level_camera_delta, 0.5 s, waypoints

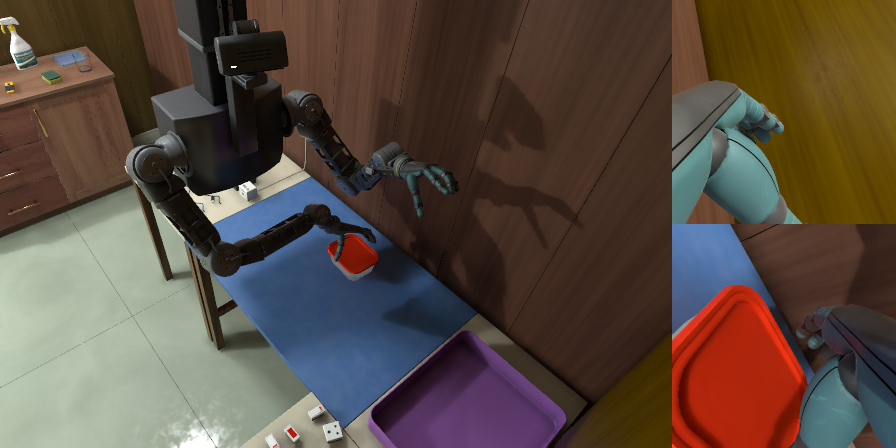R 137 1230 1102, 33 85 -40, 79 -2 62, 96, tips 15 -32 111, 21 126 111, 4 125 113, -13 122 112. L 286 755 852, 34 38 -86, -35 90 26, 96, tips 15 12 123, 21 -106 124, 4 -106 125, -13 -107 122. Base. Camera 1312, 4 70 71, 100 -6 0

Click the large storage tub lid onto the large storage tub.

R498489504524500519500t500513509i500475515m500475512r500477510 L500500500 B500500500
